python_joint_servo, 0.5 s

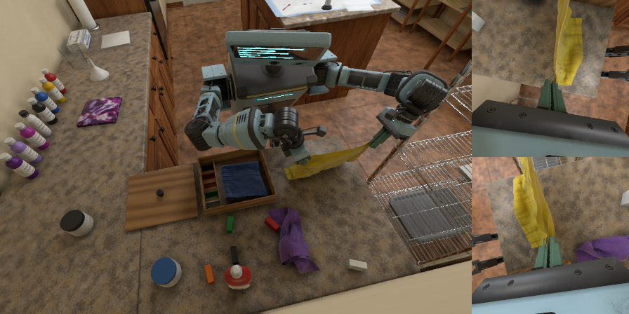R joints 131 19 -71 84 103 -90 -21, 538 -5 1101, 8 40 -91, 100 -1 8, 2. L joints 129 51 -67 90 111 -100 -45, 531 257 1108, 7 -40 -91, -100 1 -8, 2. Torso joints 363. Base. Camera 932 -287 1763, -57 7 -82, 19 98 -5
right.servo_j([2.289, 0.339, -1.239, 1.461, 1.796, -1.565, -0.375])
right.gripper.move(0.002)
left.servo_j([2.255, 0.891, -1.165, 1.566, 1.939, -1.752, -0.777])
left.gripper.move(0.002)
torso.move(0.363)
base.move(0.000, 0.000, 0.000)

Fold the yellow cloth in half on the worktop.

right.servo_j([2.360, 0.397, -1.172, 1.600, 1.897, -1.565, -0.243])
right.gripper.move(0.000)
left.servo_j([2.341, 0.966, -1.118, 1.665, 2.083, -1.787, -0.669])
left.gripper.move(0.000)
